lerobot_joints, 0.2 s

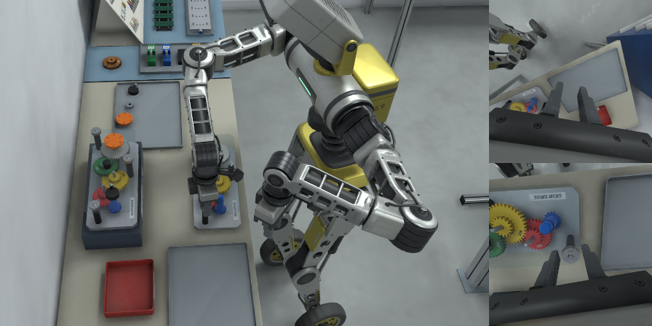R joints 88 -3 -100 76 -90 79 -94, 418 88 944, 0 0 -100, 11 99 0, 38. L joints 135 77 -117 122 -73 100 -9, 333 325 1122, 0 0 -100, 80 59 1, 26. Torso joints 467. Base. Camera 726 1016 2261, -27 -60 -76, -93 36 5
{"right_j1.pos": 87.6, "right_j2.pos": -3.2, "right_j3.pos": -100.5, "right_j4.pos": 76.2, "right_j5.pos": -90.1, "right_j6.pos": 79.4, "right_j7.pos": -94.0, "right_grip.pos": 35, "left_j1.pos": 135.2, "left_j2.pos": 76.8, "left_j3.pos": -116.5, "left_j4.pos": 122.0, "left_j5.pos": -72.7, "left_j6.pos": 99.8, "left_j7.pos": -9.2, "left_grip.pos": 24, "t1.pos": 467.2, "forward.pos": 0.0, "left.pos": 0.0, "turn_left.pos": 0.0}

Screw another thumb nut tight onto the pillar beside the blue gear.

{"right_j1.pos": 87.5, "right_j2.pos": -3.3, "right_j3.pos": -100.3, "right_j4.pos": 75.6, "right_j5.pos": -89.7, "right_j6.pos": 79.7, "right_j7.pos": -94.5, "right_grip.pos": 0, "left_j1.pos": 135.2, "left_j2.pos": 76.8, "left_j3.pos": -116.5, "left_j4.pos": 122.0, "left_j5.pos": -72.7, "left_j6.pos": 99.8, "left_j7.pos": -9.2, "left_grip.pos": 24, "t1.pos": 467.2, "forward.pos": -0.1, "left.pos": 0.0, "turn_left.pos": 0.0}
